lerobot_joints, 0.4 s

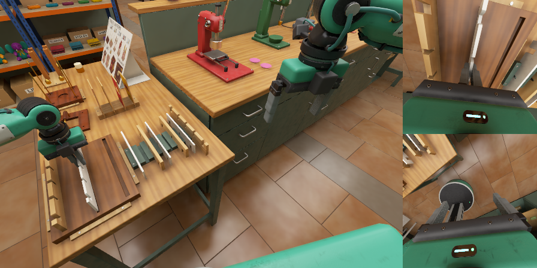R joints 134 65 -108 127 -63 97 -119, 405 -295 306, 0 0 -100, 0 -100 0, 110. L joints 86 55 -94 102 89 -83 69, 574 303 66, -3 -3 -100, 38 -93 1, 6. Torso joints 578. Base. Camera 133 -18 570, 68 -15 -72, -22 -98 0
{"right_j1.pos": 133.5, "right_j2.pos": 65.4, "right_j3.pos": -107.6, "right_j4.pos": 127.3, "right_j5.pos": -62.6, "right_j6.pos": 97.3, "right_j7.pos": -119.2, "right_grip.pos": 100, "left_j1.pos": 86.2, "left_j2.pos": 55.1, "left_j3.pos": -94.2, "left_j4.pos": 102.3, "left_j5.pos": 88.8, "left_j6.pos": -83.3, "left_j7.pos": 69.3, "left_grip.pos": 5, "t1.pos": 577.7, "forward.pos": 0.0, "left.pos": 0.0, "turn_left.pos": 0.0}

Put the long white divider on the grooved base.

{"right_j1.pos": 133.5, "right_j2.pos": 65.4, "right_j3.pos": -107.6, "right_j4.pos": 127.3, "right_j5.pos": -62.6, "right_j6.pos": 97.3, "right_j7.pos": -119.2, "right_grip.pos": 100, "left_j1.pos": 85.8, "left_j2.pos": 54.9, "left_j3.pos": -94.7, "left_j4.pos": 103.5, "left_j5.pos": 86.2, "left_j6.pos": -82.5, "left_j7.pos": 71.0, "left_grip.pos": 0, "t1.pos": 577.7, "forward.pos": -0.1, "left.pos": 0.0, "turn_left.pos": 0.0}
